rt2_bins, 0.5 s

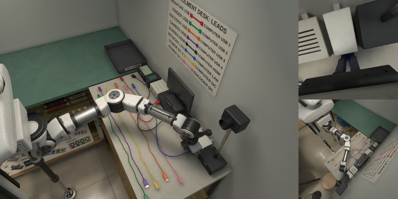R 856 -250 31, 18 -1 -98, 0 -100 1, 14. Base. Camera 444 -600 976, 30 59 -75, 89 -45 1

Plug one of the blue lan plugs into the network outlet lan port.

0 128 128 128 128 128 128 188 128 128 128
